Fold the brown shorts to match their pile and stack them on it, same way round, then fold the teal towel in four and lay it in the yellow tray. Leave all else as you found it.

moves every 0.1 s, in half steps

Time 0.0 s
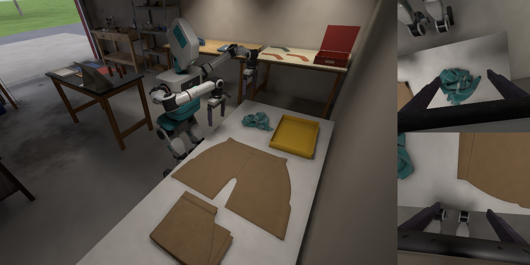C538 R521684515500600500435500424128e455627480 L587667585500600500564500577128e567611656

hold
B500500498
B500500493
B500500486
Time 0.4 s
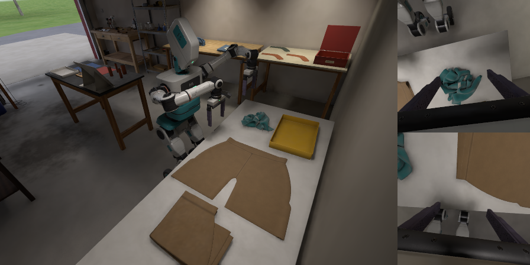C538 R519684514500600500434500425128e454627480 L587667583500600500565500576128e567611655

B500500479
B500500472
R499500498 L499500498 B500500465
B500500459
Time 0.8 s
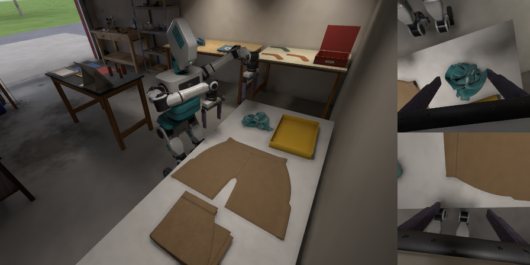C538 R511684508500600500428500431128e444627480 L584667570500600500572500569128e571611645

B500500453
B500500448
L500500497 B500500443
B500500437
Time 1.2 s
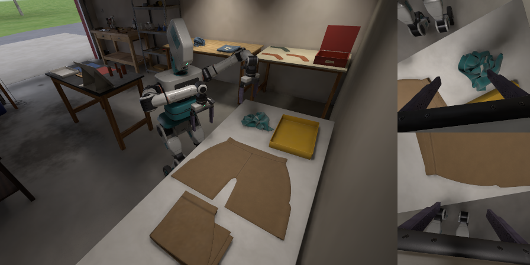C538 R495684500500600500417500444128e425627483 L577667548500600500582500557128e577611626

B500500432
R497500500 B500500429
B500500426
B500500423
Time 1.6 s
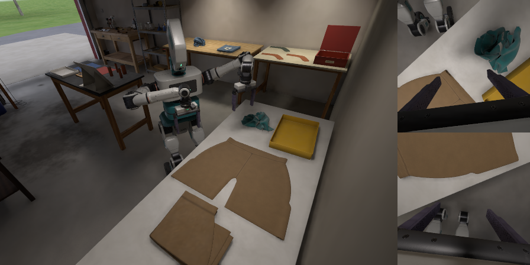C538 R471684493500600500407500464128e400627492 L562667522500600500593500537128e579611598

B500500420
B500500418
B500500417
B500500417
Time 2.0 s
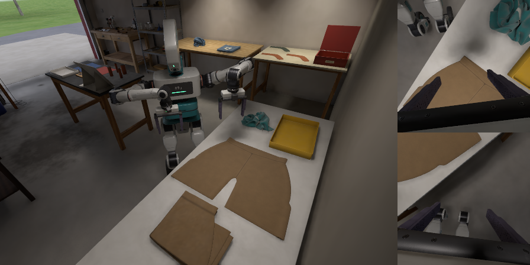C538 R443684492500600500401500488128e374627508 L539667497500600500599500513128e574611567

B500500417
B500500418
B500500419
B500500421
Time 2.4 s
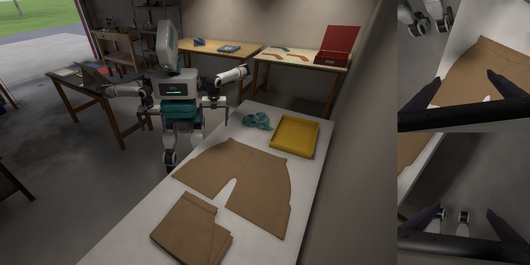C538 R416684497500600500401500513128e353627530 L510667479500600500599500487128e561611537

B500500423
B500500426
B500500429
B500500433
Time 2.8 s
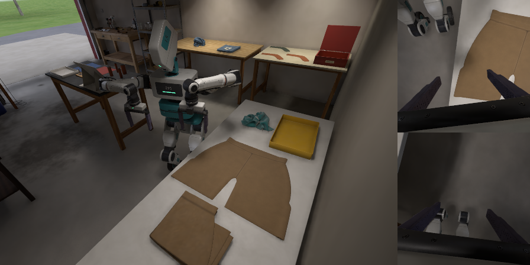C538 R394684508500600500406500535128e339627555 L481667469500600500594500466128e544611514

B500500438
B500500443
R502500499 B500500448
B500500454
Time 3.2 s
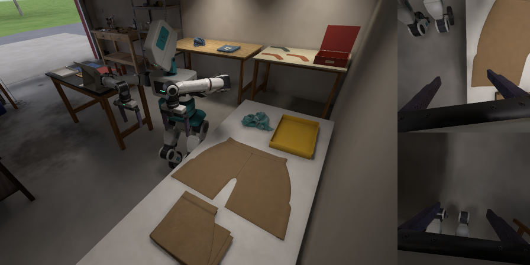C538 R379684519500600500414500550128e333627576 L458667466500600500587500450128e527611499

B500500460
L503500500 B500500466
B500500473
B500500480
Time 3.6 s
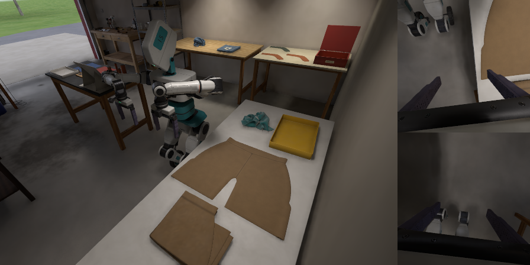C538 R371684527500600500419500558128e331627588 L445667466500600500582500442128e516611492

R502500499 B500500487
L502500499 B500500493
B504500498
B513500500
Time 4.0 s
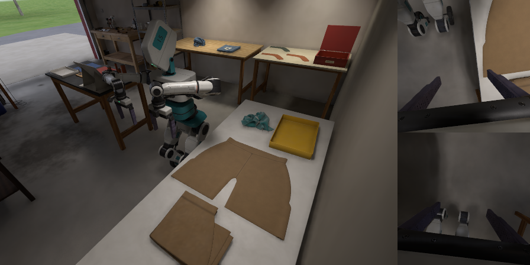C538 R369683527500600500420500560128e330627591 L443667465500600500580500441128e513611489

B525500501
B536500500
L499502498 B546500500
B554500499
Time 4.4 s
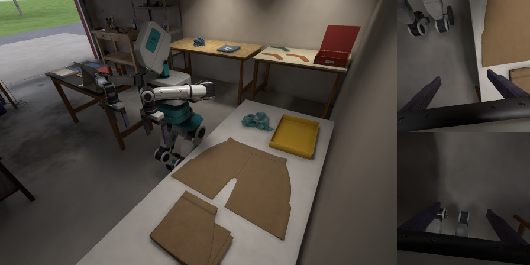C538 R359683513500600500420500560128e322627579 L433667451500600500580500441128e504611478

B559500499
B563500500
B565500500
B564500500
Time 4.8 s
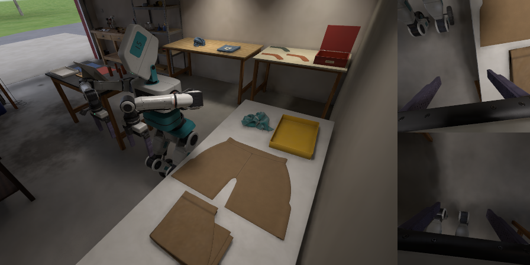C538 R342684491500600500420500560128e305627557 L415667429500600500580500441128e488611456

B561500500
B557500500
B550500499
B541500499
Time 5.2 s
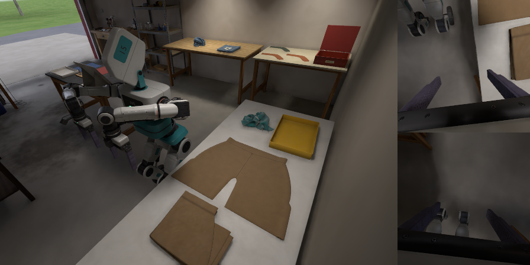C538 R328684472500600500420500560128e290627537 L401667409500600500580500440128e473611435

B531500500
B520500500
hold
hold
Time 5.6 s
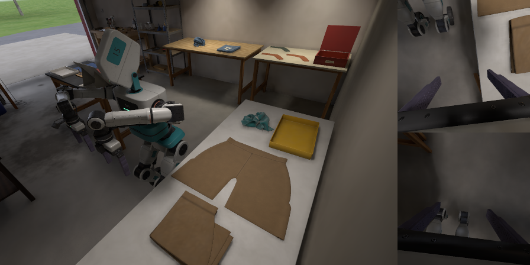C538 R323684466500600500420500560128e284627529 L396667404500600500580500440128e467611428

hold
hold
hold
hold
hold
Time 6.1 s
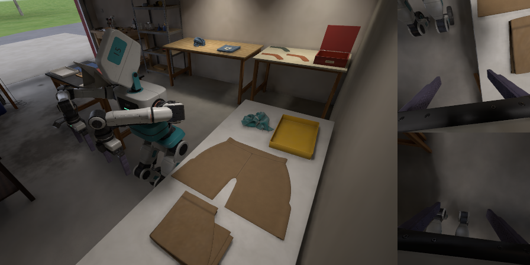C538 R324684466500600500420500560128e285627530 L397667404500600500580500440128e467611428

B500500501
B500500505
B500500512
B500500519
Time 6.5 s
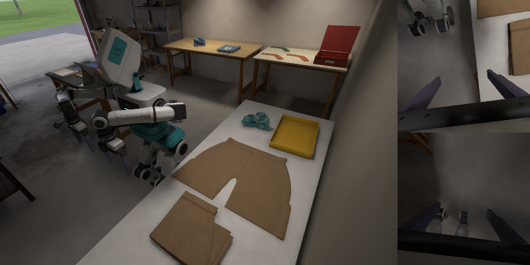C538 R326684464500600500419500558128e285627528 L400667404500600500582500442128e469611429

B500500526
R502500499 B500500532
L503500500 B500500538
B500500544
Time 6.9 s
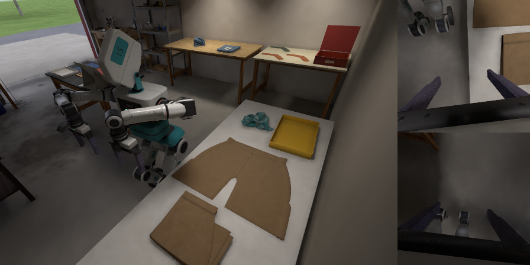C538 R334684456500600500413500549128e287627516 L415667404500600500587500451128e479611436

B500500549
B500500555
B500500560
B500500564
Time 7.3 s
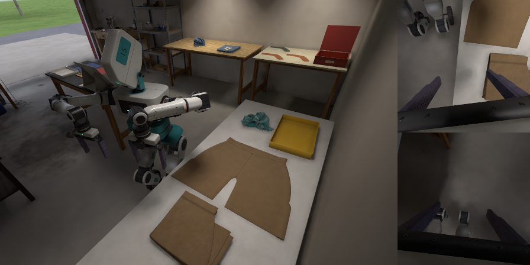C538 R350684445500600500406500534128e292627497 L438667408500600500594500467128e496611449

R502500499 B500500568
B500500572
L503500500 B500500575
B500500578
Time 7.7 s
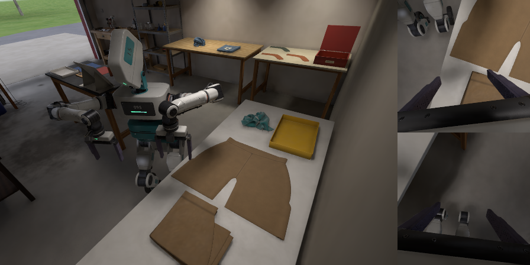C538 R372684435500600500401500512128e305627473 L467667418500600500599500489128e513611471

B500500580
B500500582
B500500583
B500500584
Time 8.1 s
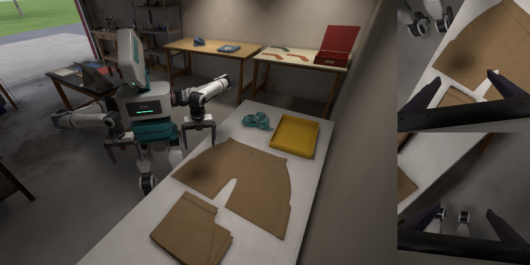C538 R400684430500600500401500486128e324627450 L495667437500600500599500514128e527611500

B500500583
B500500583
B500500582
B500500581
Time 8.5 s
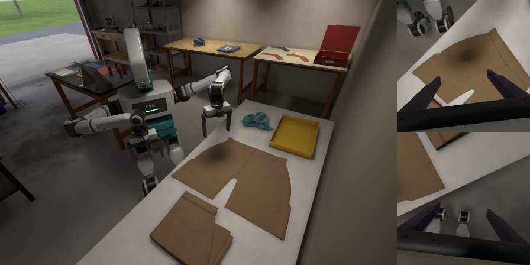C538 R428684432500600500408500462128e350627432 L518667463500600500592500539128e533611532

B500500578
B500500576
B500500573
B500500569
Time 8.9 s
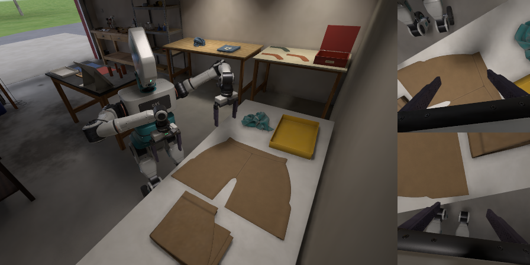C538 R452684440500600500419500442128e377627422 L533667491500600500581500559128e532611562

B500500564
L499500498 B500500560
B500500556
B500500551
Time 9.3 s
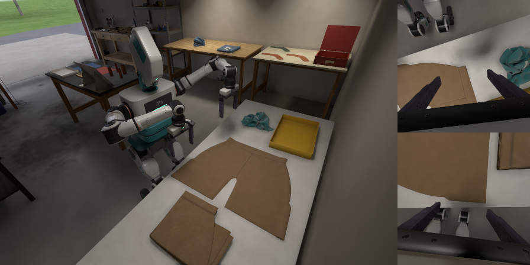C538 R469684449500600500430500428128e399627419 L539667514500600500569500572128e525611585

B500500545
R497500500 B500500539
B500500533
L499500498 B500500526
